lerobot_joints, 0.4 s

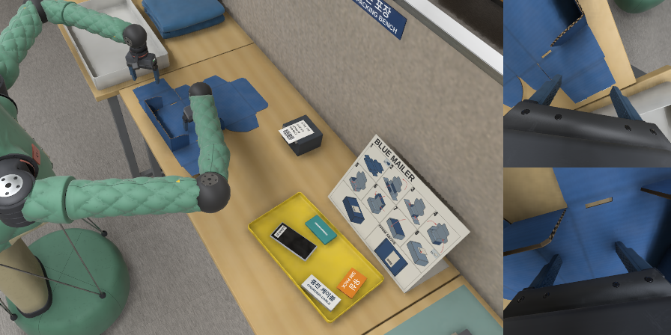R joints 90 30 -99 103 -87 67 -21, 743 37 17, -1 26 -97, -100 -4 0, 100. L joints 81 63 -79 124 -92 93 -72, 632 288 100, 2 -4 -100, -73 68 -4, 90. Torso joints 536. Base. Camera 285 -1200 1421, 30 53 -79, 87 -49 1
{"right_j1.pos": 90.1, "right_j2.pos": 29.7, "right_j3.pos": -99.0, "right_j4.pos": 102.6, "right_j5.pos": -87.0, "right_j6.pos": 67.1, "right_j7.pos": -20.7, "right_grip.pos": 91, "left_j1.pos": 81.0, "left_j2.pos": 63.2, "left_j3.pos": -78.6, "left_j4.pos": 124.2, "left_j5.pos": -91.6, "left_j6.pos": 92.6, "left_j7.pos": -72.5, "left_grip.pos": 82, "t1.pos": 535.8, "forward.pos": 0.0, "left.pos": 0.0, "turn_left.pos": 0.0}

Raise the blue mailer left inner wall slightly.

{"right_j1.pos": 89.5, "right_j2.pos": 29.6, "right_j3.pos": -99.5, "right_j4.pos": 102.3, "right_j5.pos": -87.5, "right_j6.pos": 66.7, "right_j7.pos": -20.9, "right_grip.pos": 91, "left_j1.pos": 79.7, "left_j2.pos": 64.7, "left_j3.pos": -78.9, "left_j4.pos": 122.0, "left_j5.pos": -92.1, "left_j6.pos": 90.9, "left_j7.pos": -94.3, "left_grip.pos": 82, "t1.pos": 535.4, "forward.pos": 0.0, "left.pos": 0.0, "turn_left.pos": 0.0}
